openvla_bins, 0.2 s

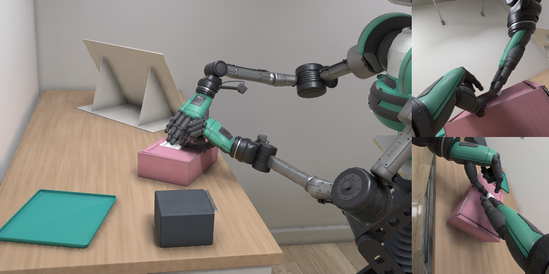R -35 10 1520, -15 91 39, -46 29 -84, 33, tips 56 104 74, 26 146 93, 3 158 96, -18 145 97, -40 123 85. L -51 3 1401, -86 25 44, 38 89 24, 10, tips 14 -27 124, 15 -61 125, 6 -43 74, -10 -39 65, -21 -38 58. Base. Camera 1403, 5 -95 -31

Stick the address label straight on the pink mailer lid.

128 128 128 128 128 128 79 128 128 128 129 128 129 129 127 129 128 128 128 128 128 128 128 128 128 128 128 128 25 128 126 128 128 128 128 128 128 128 128 127 129 128 128 128 128 128 128
